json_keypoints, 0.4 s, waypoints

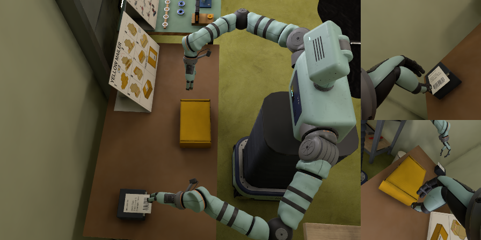R 520 -147 973, 0 0 -100, 14 99 0, 23, tips 12 21 104, 17 57 105, 4 57 106. L 632 393 979, 44 1 -90, -90 0 -44, 30, tips 13 -17 105, 18 -60 106, 4 -61 105. Base. Camera 478 605 2183, 6 -42 -90, -100 -6 -4
{"right": {"points": [519.7, -147.4, 1092.5, 516.8, -168.3, 972.4, 522.8, -125.3, 972.6], "thumb": [12.4, 21.4, 104.2], "index": [17.5, 57.4, 105.1], "middle": [3.7, 57.3, 105.5]}, "left": {"points": [578.9, 392.8, 1087.0, 609.2, 393.4, 968.1, 654.5, 393.5, 990.4], "thumb": [13.0, -17.4, 104.8], "index": [17.6, -60.3, 105.5], "middle": [3.7, -60.6, 105.0]}, "base": [0.0, 0.0, 0.000]}

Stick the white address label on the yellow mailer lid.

{"right": {"points": [519.9, -146.9, 1092.4, 516.8, -168.2, 972.4, 523.0, -125.0, 972.5], "thumb": [12.6, 21.3, 104.1], "index": [17.5, 57.5, 105.1], "middle": [3.7, 57.6, 105.1]}, "left": {"points": [544.3, 393.4, 997.5, 623.7, 394.4, 904.4, 653.4, 394.8, 942.2], "thumb": [13.0, -19.4, 104.8], "index": [17.6, -59.3, 105.5], "middle": [3.7, -59.6, 105.0]}, "base": [0.1, 0.2, 0.000]}
